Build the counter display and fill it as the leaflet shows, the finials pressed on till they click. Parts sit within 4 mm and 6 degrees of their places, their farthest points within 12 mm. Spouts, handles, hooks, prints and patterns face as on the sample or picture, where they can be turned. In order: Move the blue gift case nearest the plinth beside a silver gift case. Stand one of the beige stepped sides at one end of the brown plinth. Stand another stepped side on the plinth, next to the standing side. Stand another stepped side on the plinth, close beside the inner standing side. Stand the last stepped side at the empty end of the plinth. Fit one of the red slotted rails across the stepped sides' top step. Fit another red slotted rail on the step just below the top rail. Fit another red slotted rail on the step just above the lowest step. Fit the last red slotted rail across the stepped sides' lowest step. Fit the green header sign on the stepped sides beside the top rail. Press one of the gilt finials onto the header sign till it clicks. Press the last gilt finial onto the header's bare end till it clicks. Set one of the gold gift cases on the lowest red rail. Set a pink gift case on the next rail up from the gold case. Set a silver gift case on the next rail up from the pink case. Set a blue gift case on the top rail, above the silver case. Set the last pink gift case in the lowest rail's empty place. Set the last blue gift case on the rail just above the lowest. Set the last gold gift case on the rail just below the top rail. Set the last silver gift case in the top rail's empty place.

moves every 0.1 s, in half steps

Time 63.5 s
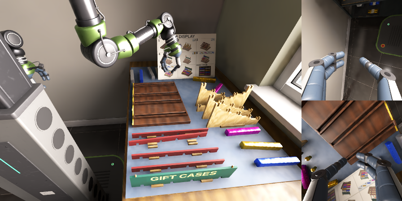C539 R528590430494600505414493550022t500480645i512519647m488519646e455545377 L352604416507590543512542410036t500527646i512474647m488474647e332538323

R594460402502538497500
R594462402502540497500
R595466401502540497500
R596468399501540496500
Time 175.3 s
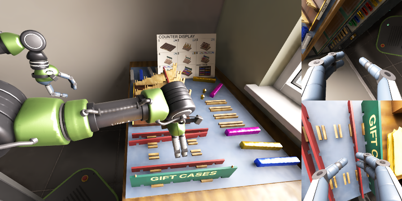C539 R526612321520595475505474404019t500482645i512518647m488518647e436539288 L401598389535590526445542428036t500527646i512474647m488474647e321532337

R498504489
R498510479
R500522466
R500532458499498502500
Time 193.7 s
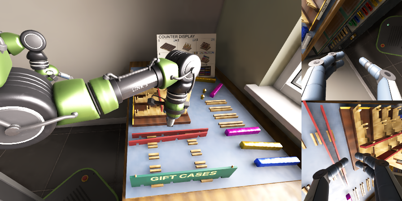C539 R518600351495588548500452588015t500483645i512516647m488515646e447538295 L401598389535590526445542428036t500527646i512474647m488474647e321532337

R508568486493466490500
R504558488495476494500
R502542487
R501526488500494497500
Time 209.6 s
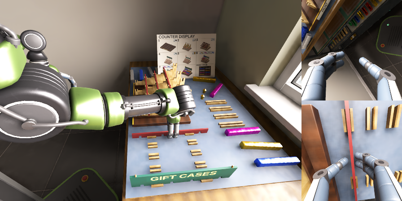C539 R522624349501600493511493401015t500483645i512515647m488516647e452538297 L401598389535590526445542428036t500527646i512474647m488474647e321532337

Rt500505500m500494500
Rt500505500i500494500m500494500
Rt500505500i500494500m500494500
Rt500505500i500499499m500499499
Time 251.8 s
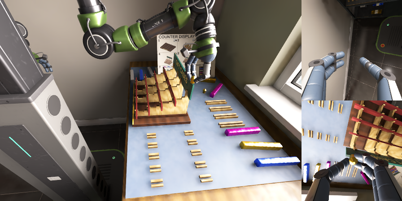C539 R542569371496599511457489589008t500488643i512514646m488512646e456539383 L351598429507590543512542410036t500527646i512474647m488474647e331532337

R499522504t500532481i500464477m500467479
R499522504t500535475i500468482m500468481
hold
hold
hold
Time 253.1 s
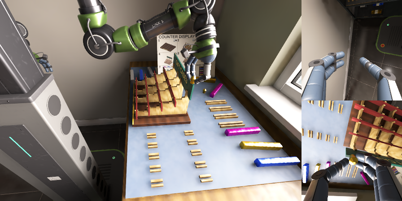C539 R542569371495599511457488589015t500485643i512519646m488516647e456539383 L351598429506590543512542410036t500527646i512474647m488474647e331532337

Rt500493502i500504500m500508500
Rt500495502i500502500m500505500
hold
R498498499t500499501
R498490499
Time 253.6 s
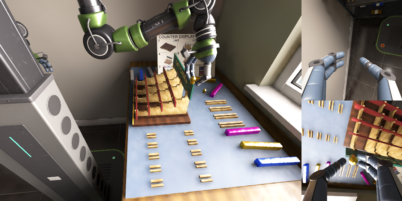C539 R542569371495599511457488589027t500478645i512522646m488522647e456539383 L351598429506590543512542410036t500527646i512474647m488474647e331532337

R500480500t500499500
R504468505500498500500
R512466511500494500500
R523480523498486499500
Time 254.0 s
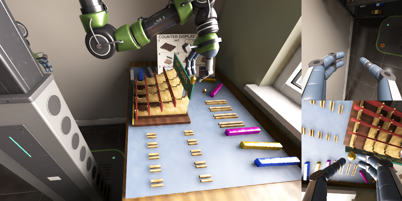C539 R543565372495599511455488589028t500477645i512522646m488522647e457539383 L351598429506590543512542410036t500527646i512474647m488474647e331532337

R538498537497478498500
R552520552495468497500
R561534566495462497500t500497500i500503500m500503500
R565546578496458495500
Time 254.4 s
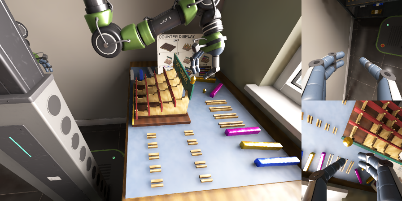C539 R552568381495600507440491580031t500475645i512523647m488524647e462538384 L351598429506590543512542410036t500527646i512474647m488474647e331532337

R565554585496456495500m500502500
R563560591495454494500
R562564593495452494500
R560566595496452492500
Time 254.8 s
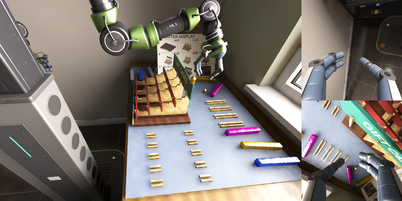C539 R561576393496600503424495564034t500474645i512525647m488525647e467537387 L351598429506590543512542410036t500527646i512474647m488474647e331532337

R559568596496454492500
R559570596499454492500
R558572598499454492500
R558574598499452492500
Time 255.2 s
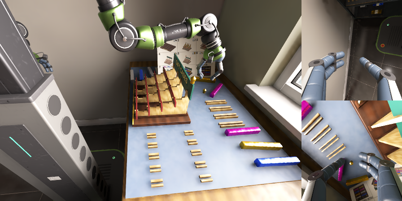C539 R572589411499600500408499539034t500474645i512525647m488525647e473535391 L351598429506590543512542410036t500527646i512474647m488474647e331532337

R556574597499452492500
R554572590499456492500
R550568582501460491500
R538564567500466493500
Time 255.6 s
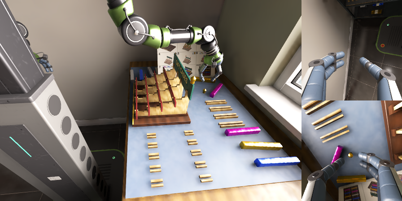C539 R581601426503600499401503516034t500474645i512525647m488525647e482531397 L351598429506590543512542410036t500527646i512474647m488474647e331532337

R530560551502474494500
R517550532501484496500
R507538515
R500522503
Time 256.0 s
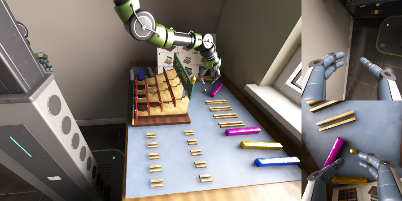C539 R584609431505600499400505507034t500474645i512525647m488525647e488528401 L351598429506590543512542410036t500527646i512474647m488474647e331532337

R498510499
hold
hold
hold
R500506497
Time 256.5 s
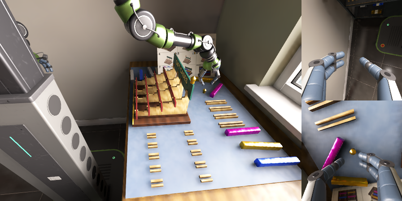C539 R584611431505600500400505507034t500474645i512525647m488525647e488528401 L351598429506590543512542410036t500527646i512474647m488474647e331532337

R500516497
R499530494
R499542494
R499548494
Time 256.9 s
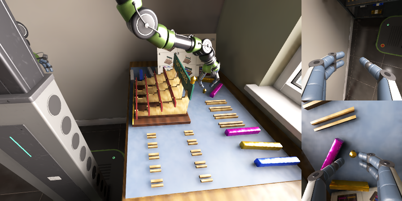C539 R584616431505600500400505507034t500474645i512525647m488525647e490527401 L351598429506590543512542410036t500527646i512474647m488474647e331532337

R498546496
R500538497
R498530499
R498518499
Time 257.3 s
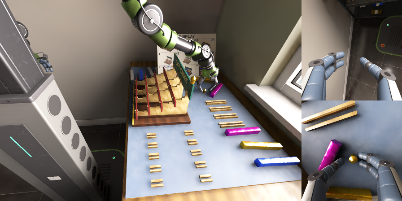C539 R584622431505600500400505507034t500474645i512525647m488525647e495524403 L351598429506590543512542410036t500527646i512474647m488474647e331532337

R497508498
hold
Rt500504500i500496500m500496500
Ri500495500m500495500
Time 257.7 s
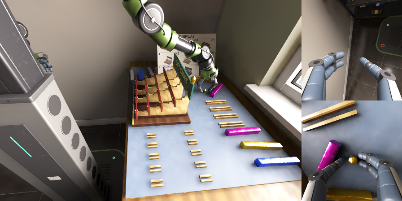C539 R584623431505600500400505507030t500476645i512523647m488523647e496523404 L351598429506590543512542410036t500527646i512474647m488474647e331532337

Rt500504500i500495500m500495500
Rt500504500i500495500m500495500
Rt500504500i500495500m500495500
Rt500504500i500495500m500495500
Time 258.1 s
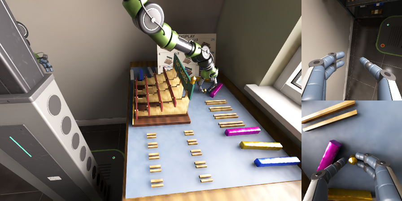C539 R584623431505600500400505507019t500481645i512517647m488517647e496523404 L351598429506590543512542410036t500527646i512474647m488474647e331532337

Rt500504500i500495500m500495500
Rt500504500i500495500m500495500
Rt500502500i500495500m500495500
Rt500507498i500494498m500494498
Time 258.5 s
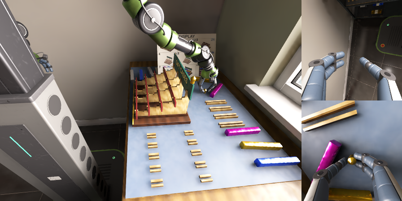C539 R584623431505600500400505507014t500483646i512514647m488514647e496523404 L351598429506590543512542410036t500527646i512474647m488474647e331532337

Rt500523488i500483491m500482491
Rt500536476i500472484m500472484
R498496499t500538473i500470482m500469481
R498488499t500536475i500469482m500468481
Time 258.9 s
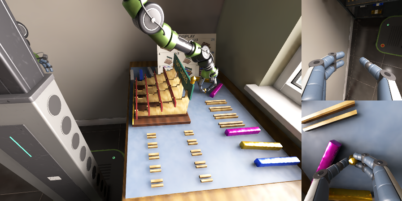C539 R584623431505600500400505507008t500487643i512512646m488513646e496523404 L351598429506590543512542410036t500527646i512474647m488474647e331532337

R498476499t500534477
R492456501500502500500
R482436504502504501500
R463418511500508503500
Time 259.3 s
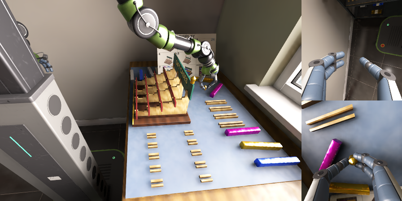C539 R583618431505600500400505508008t500487643i512512646m488513646e491526402 L351598429506590543512542410036t500527646i512474647m488474647e331532337

R448402517501512506500
R436394521500514507500
R429390523501516508500
R427388524501516508500
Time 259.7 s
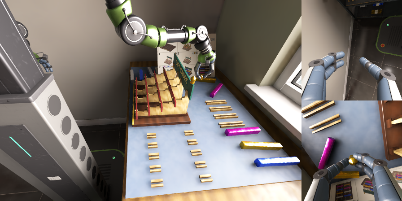C539 R573599434502600500401502516008t500487643i512512646m488513646e479532399 L351598429506590543512542410036t500527646i512474647m488474647e331532337

R423390526501516508500
R420390526501516508500
R417394527501518508500
R416396529503518510500
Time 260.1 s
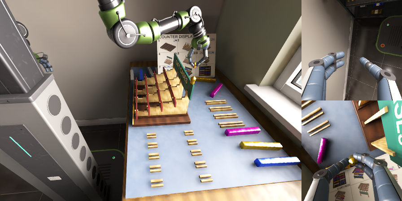C539 R560582439498600501403498525008t500487643i512512646m488513646e472535398 L351598429506590543512542410036t500527646i512474647m488474647e331532337

R411400528503520510500t500534478i500468481m500467480
R410404529503518510500
R409412528501518508500
R414424527501516508500
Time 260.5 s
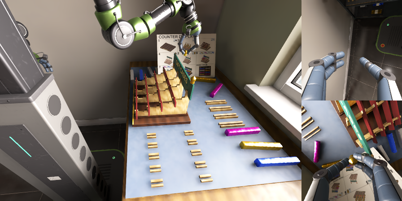C539 R546567443494600503406493534008t500487643i512512646m488513646e467536398 L351598429506590543512542410036t500527646i512474647m488474647e331532337

R422440523503516507500
R438462518501512506500
R454484514501510506500
R471504509
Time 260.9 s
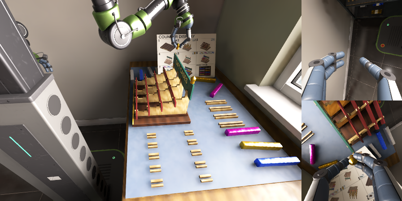C539 R537561446492600504409491540008t500487643i512512646m488513646e465536399 L351598429506590543512542410036t500527646i512474647m488474647e331532337

R485516504
R493516500
Rt500533479
hold
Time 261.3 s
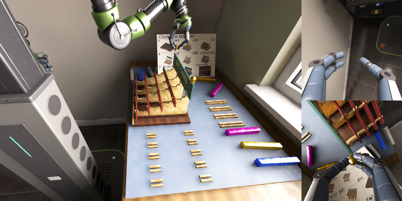C539 R535564447490599504410490541008t500487643i512512646m488513646e464537398 L351598429506590543512542410036t500527646i512474647m488474647e331532337

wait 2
R500502497501500498500
R500506497504500498500
R500510497505500496500
R498510499505500496500
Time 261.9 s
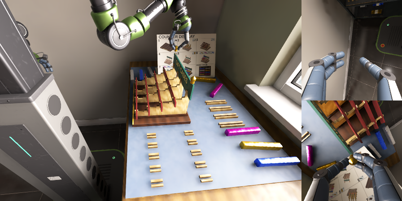C539 R535564447491599505409490541008t500487643i512512646m488513646e463537398 L351598429506590543512542410036t500527646i512474647m488474647e331532337

R498508499m500466479
R498508499
R498508499
R500510497
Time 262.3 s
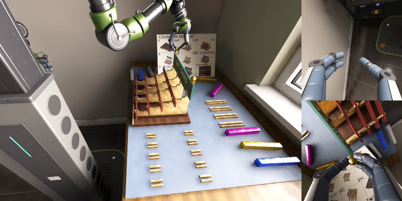C539 R535566447492599507409490541008t500487643i512512646m488513646e462537397 L351598429506590543512542410036t500527646i512474647m488474647e331532337

R500510497
R500510497
R498510499
R498510499
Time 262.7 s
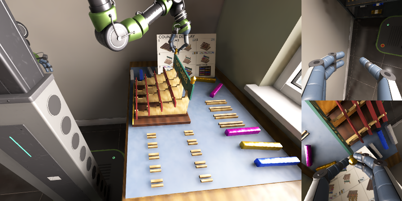C539 R535568447492599507409490541008t500487643i512512646m488513646e462537396 L351598429506590543512542410036t500527646i512474647m488474647e331532337

R498508499t500533480
hold
hold
hold
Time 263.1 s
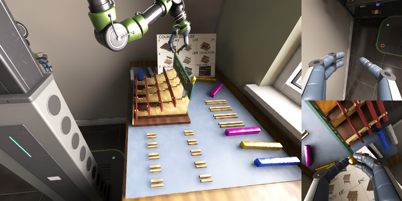C539 R535569447493599507409490541008t500487643i512512646m488512646e461537396 L351598429507590543512542410036t500527646i512474647m488474647e331532337

R500510497
R500514497
R498518496
R498520496
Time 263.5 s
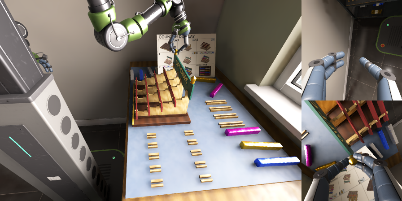C539 R535569447493599507409490541008t500487643i512512646m488512646e461537396 L351598429507590543512542410036t500527646i512474647m488474647e331532337

R499522494
hold
Rt500535476i500469483m500469482
hold
hold
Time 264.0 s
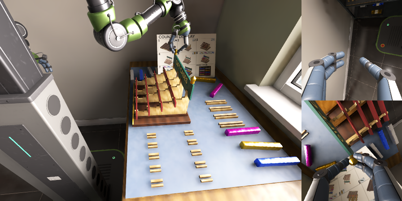C539 R535569447493599508409491541008t500488642i512512646m488513646e461537396 L351598429507590543512542410036t500527646i512474647m488474647e331532337

R498510499
R500502500500500503500t500527484i500475488m500475487
R500500500t500510496i500491497m500491497
Rt500499500i500501500m500501500
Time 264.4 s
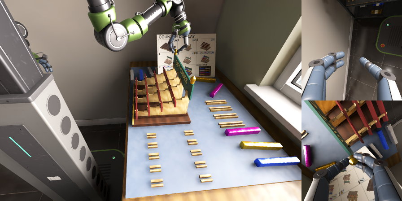C539 R535569447492599508409490541008t500488642i512513646m488514646e462537396 L351598429507590543512542410036t500527646i512474647m488474647e331532337

Rt500498500i500502500m500501500
Rt500497500i500502500m500502500
Rt500497500i500503500m500503500
Rt500493501i500507500m500507499
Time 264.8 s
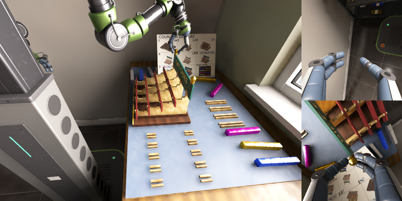C539 R535569447492599508409489541016t500484643i512516646m488517647e461537396 L351598429506590543512542410036t500527646i512474647m488474647e331532337

Rt500492502i500507500m500506500
Rt500495502i500504500m500504500
hold
R498496499t500500501
R498486499
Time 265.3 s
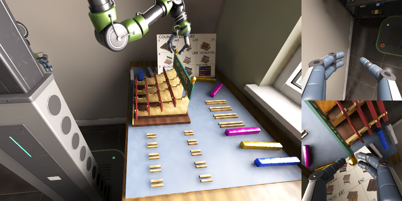C539 R535569447492599508409489541028t500477645i512522646m488522646e461537396 L351598429506590543512542410036t500527646i512474647m488474647e331532337

R501474498500502500500
R510464503499506502500
R524458507498514503500
R544460517497524508500
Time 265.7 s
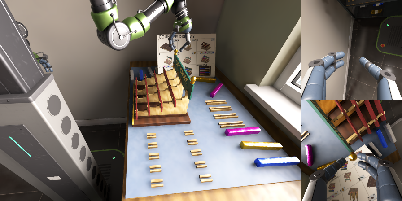C539 R536566448491599508410489542028t500477645i512522646m488522646e464536398 L351598429507590543512542410036t500527646i512474647m488474647e331532337

R561468524496534512500
R574478528497542515500
R580486530500546514500t500496500i500504500m500504500
R579494527501548513500
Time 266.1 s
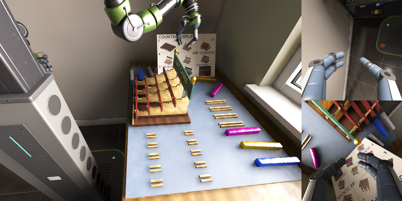C539 R547561452486599508423484561029t500476645i512522646m488523646e478531408 L351598429507590543512542410036t500527646i512474647m488474647e331532337

R574500523501548513500
R569508520500548510500
R564512516501550508500
R560518513501550506500
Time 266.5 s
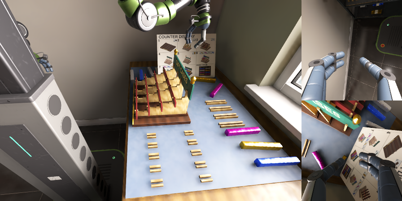C539 R559562457482597513443479580036t500473645i512526646m488526646e491522415 L351598429507590543512542410036t500527646i512474647m488474647e331532337

R556522511501550506500
R553526508501550506500
R549526508502550504500
R543528506502550504500
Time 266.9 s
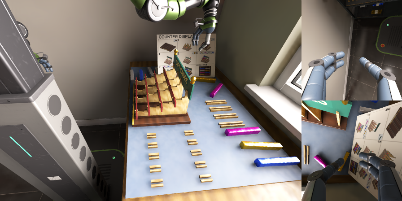C539 R568566459483597518469477592036t500473645i512526646m488526646e500514418 L351598429506590543512542410036t500527646i512474647m488474647e331532337

R537528504502550501500
R532526500502550501500
R528524498502550501500
R526522499502550501500
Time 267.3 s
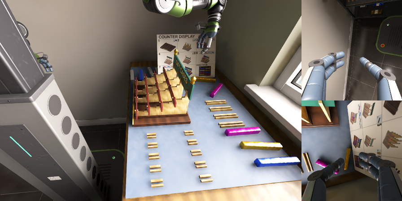C539 R575571460488596523496476597036t500473645i512526646m488526646e507508419 L351598429506590543512542410036t500527646i512474647m488474647e331532336

R521522498499550502500
R518520496499552502500
R515516493499552502500
R510514493500550500500
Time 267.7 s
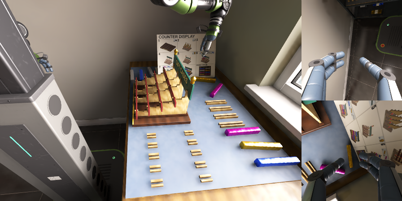C539 R578574460493596525521477595036t500473645i512526646m488526646e512502420 L351598429506590543512542410036t500527646i512474647m488474647e331532336

R507512493500550500500
R505512493500550500500
R505510493499550502500
R503508492499550502500
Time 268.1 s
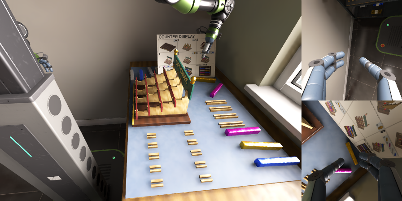C539 R580577459501597526550477584036t500473645i512526646m488526646e514500419 L351598429506590543512542410036t500527646i512474647m488474647e331532337

R503506492499550502500
R501506491499550502500
R500506493499550502500
R500504493499550504500
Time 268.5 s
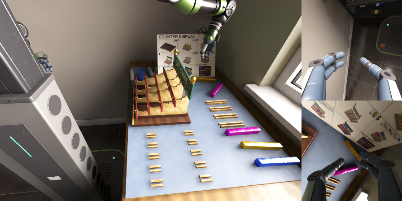C539 R581579459507597524571478567036t500473645i512526646m488526646e515500418 L351598429506590543512542410036t500527646i512474647m488474647e331532337

R499502494499550504500
R501502496499550504500
R501502496499550504500
R501502496499550504500
